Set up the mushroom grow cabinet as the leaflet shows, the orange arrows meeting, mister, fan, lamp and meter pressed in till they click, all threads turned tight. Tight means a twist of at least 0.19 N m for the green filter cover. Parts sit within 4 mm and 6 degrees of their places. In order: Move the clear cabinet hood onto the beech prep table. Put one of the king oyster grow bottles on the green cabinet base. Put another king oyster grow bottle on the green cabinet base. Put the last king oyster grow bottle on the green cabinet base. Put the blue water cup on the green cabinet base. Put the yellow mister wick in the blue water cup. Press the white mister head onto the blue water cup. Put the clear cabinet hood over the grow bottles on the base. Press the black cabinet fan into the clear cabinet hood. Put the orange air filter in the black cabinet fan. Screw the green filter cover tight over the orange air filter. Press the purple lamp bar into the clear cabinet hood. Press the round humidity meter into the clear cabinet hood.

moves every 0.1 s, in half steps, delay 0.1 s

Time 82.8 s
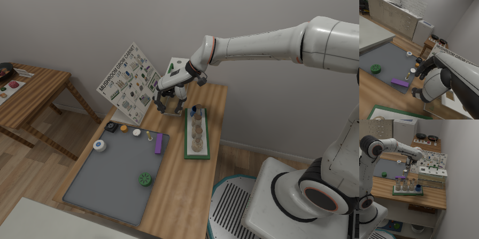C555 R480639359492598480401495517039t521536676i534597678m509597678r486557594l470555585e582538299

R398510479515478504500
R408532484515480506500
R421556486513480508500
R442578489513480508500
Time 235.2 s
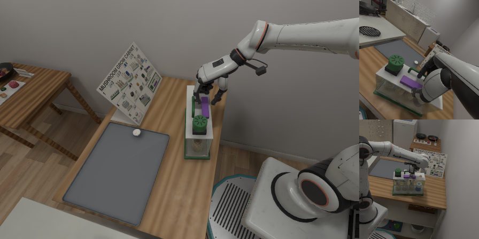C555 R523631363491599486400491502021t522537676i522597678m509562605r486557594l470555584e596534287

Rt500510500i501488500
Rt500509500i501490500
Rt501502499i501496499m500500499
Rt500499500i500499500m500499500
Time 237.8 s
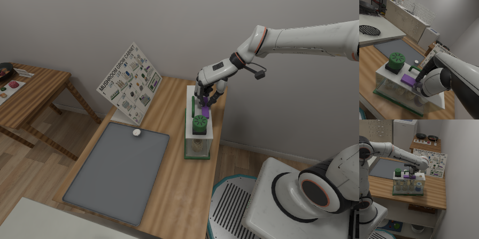C555 R523635363490598486401490502000t522555676i523579678m509562605r486557594l470556585e595535289

R492454499498508500500t499473500i497524499
R482424499496518501500t500477499i499521499
R465434495494526499500t501484499i500516500
R444466492492532499500t501489500i501511501
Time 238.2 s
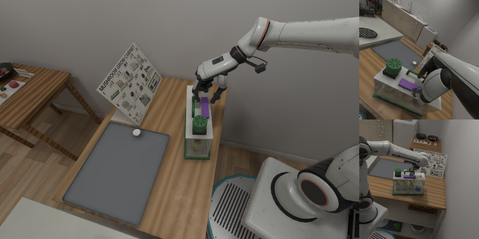C555 R521626363490598485401491508029t521531676i521601677m509562606r486557594l470556585e597534285

R430494491492536501500t500494501
R428500491494536503500
R428500491494536503500i500501500
R430500493495536505500
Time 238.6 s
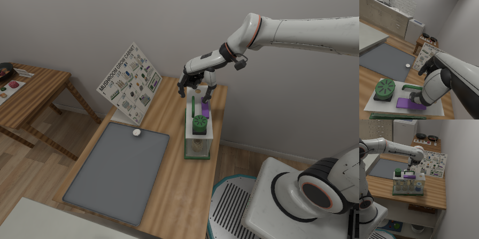C555 R507622362486597481406493534045t521520677i522612678m509562605r486557594l470556585e597534281

R428500491495536505500
R430500491495536505500
R432500492497536507500
R432500492497536507500
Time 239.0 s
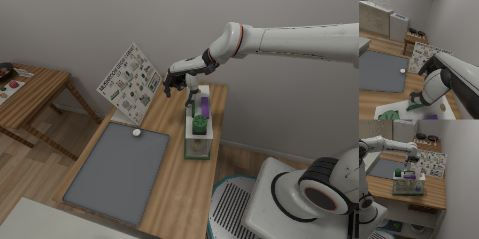C555 R491622360480596480418495558045t521520677i522612678m509562605r486557594l470556585e596534281

R436500490497534507500
R440502491499530506500
R446504492499528506500
R448506492497528505500
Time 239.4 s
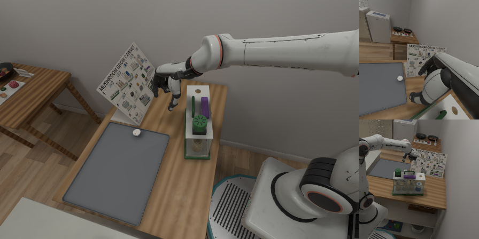C555 R476622358472594483435495576045t521520677i522612678m509562605r486557594l470556585e594534282

R450508494497526505500
R450510494499526506500
R452514493499524506500
R454516493499524506500
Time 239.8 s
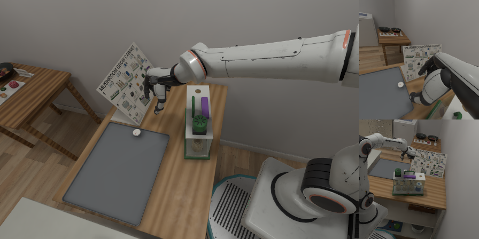C555 R463624357465593487454495589045t521520677i522612678m509562605r486557594l470556585e586535285

R456520493499526504500
R454526493499528506500
R454532493499530508500
R454542493499532508500
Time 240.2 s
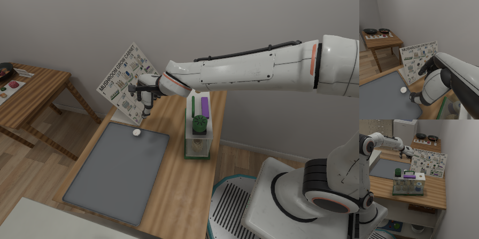C555 R454629356460591492469495595045t521520677i522612678m509562605r486557594l470556585e580537287

R452548491499534508500
R458556490499536508500
R464560491499536508500
R470566492502538510500
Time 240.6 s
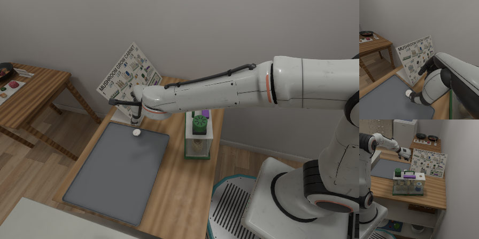C555 R444639354455589501494496600045t521520677i522612678m509562605r486557594l470556585e567541289

R477568494502538510500
R483570495502536510500
R487570496501534508500
R491570495501534508500
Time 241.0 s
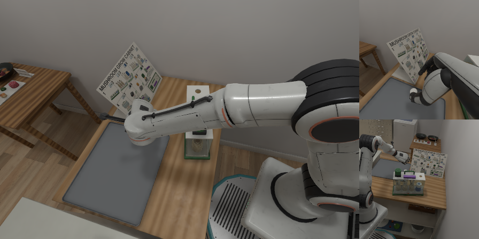C555 R438654354451586514522496597045t521520677i522612678m509562605r486557594l470556585e552549289

R495568495503534508500
R499562494503530506500
R499550496503522504500
R502530500501514504500
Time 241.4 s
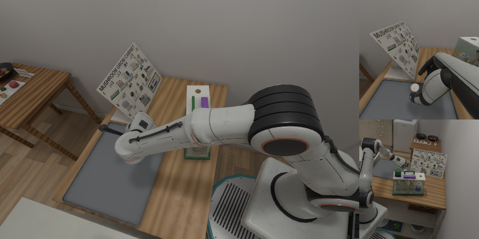C555 R436670353453583529547496588045t521520677i522612678m509562605r486557594l470556585e536562288

R502512500
R504498499500500500500
hold
hold
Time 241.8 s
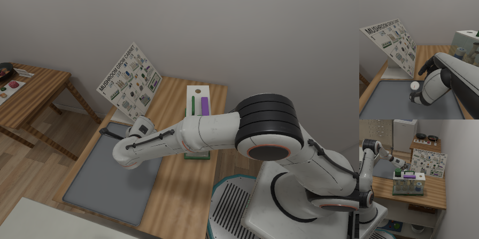C555 R436673353453582531551497586045t521520677i522612678m509562605r486557594l470556585e535563288

hold
R502498502
R503498504
hold
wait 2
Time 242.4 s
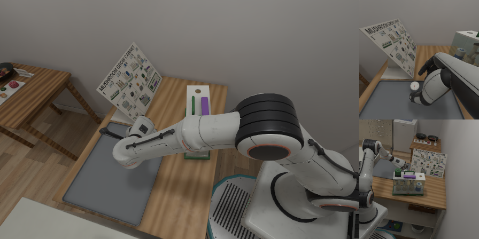C555 R436673353453583531551496586045t521520677i522612678m509562605r486557594l470556585e535563288

R500518514t501503500i500497500
R496542529t501506500i500496500m500500499r500500499l500500499
R493562533t500503500i499498500m499500500
R494564529t500505499i500496499m500500499
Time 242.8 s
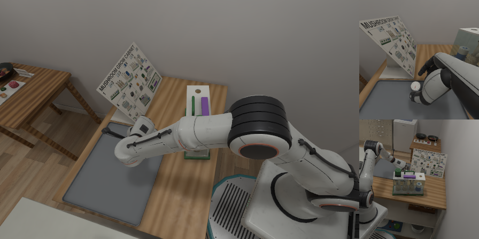C555 R435679357453583531551496586040t522524677i522609678m509562605r486557594l469556585e533566290

R499556516t500499500i500501500m500500501l501500500
R501542506t500499500i500501500r500500501
R502518500
R504504499
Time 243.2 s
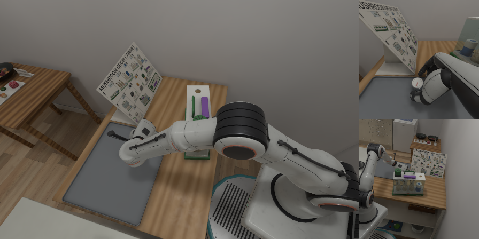C555 R434691360453583531551496586039t521524677i521609678m509562606r486557594l470556584e528574293

hold
hold
Rt500504500i500497500
Rt500506500i500495500
Rt500506500
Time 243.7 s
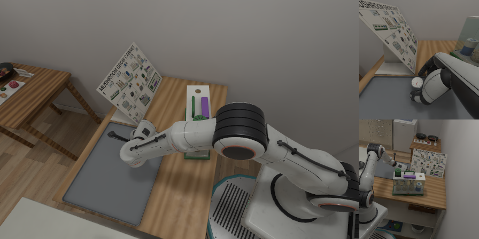C555 R434691360453583531551496586038t521526677i521608678m509562606r486557594l470556584e527574293

Rt500505500i500495500
Rt500505500i500495500
Rt500505500
Rt500505500i499500500
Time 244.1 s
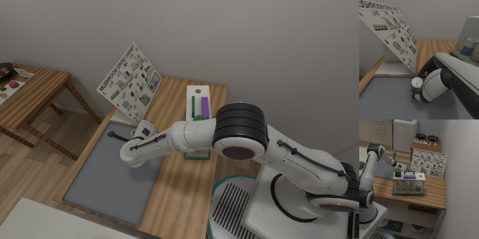C555 R434691360453583531551496586028t521533677i522603678m509562606r486557594l470556584e527574293

Rt500505500i500501500
Rt500505500
Rt500505500
Rt500505500
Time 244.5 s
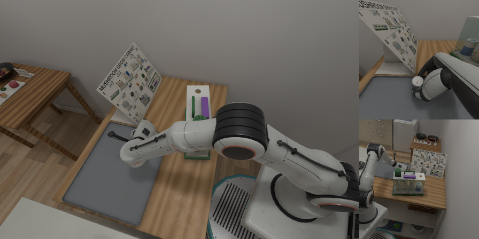C555 R434691360453583531551496586023t521538677i522604678m509562606r486557594l470556584e527574293

Rt500501500i500498500
Rt500505498i500492499m500500498r500501498l500500499
Rt501510497i501486498m500499495r500500496l500500496
Rt501514496i501484497r500500496l501500496
Rm500500495r500500496l501501496
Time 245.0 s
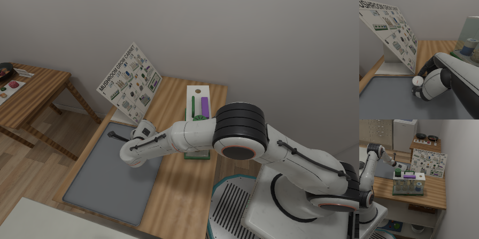C555 R434691360453583531551496586020t522541676i521603678m509562604r486557592l470556583e527574293

Rt501514497i502484497m500500495r500500496l501501496
Rr500500496
Rm500500496r500501496l500501497
Rm500500496r500501496l500501497
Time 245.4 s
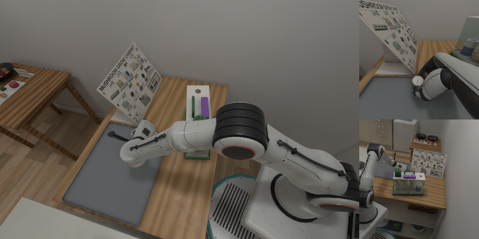C555 R434691360453583531551496586019t522541676i522603678m509561597r486557587l470557578e527574293

hold
R502482500m500500496r500501496l500501497
R502454500500502502500
R502424500500508500500m500501497r499501497l500501498
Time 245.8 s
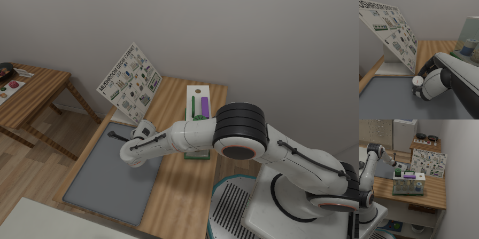C555 R434688360453583531551496586019t522541677i522602678m509561592r486558582l469558574e529572292

R504402499500514500500m500502498r499502498
R506392501500516500500
R513392504500516498500
R519392507500518500500m500501499r500502499l500501499
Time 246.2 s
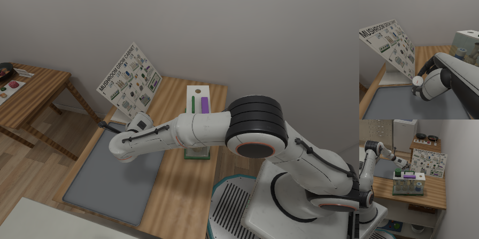C555 R434670360455582535558496582020t522541677i522602678m509563590r486559580l469559573e533566290

R530392510500518500500
R543400514500518500500
R556404520500520500500
R568418524500518498500
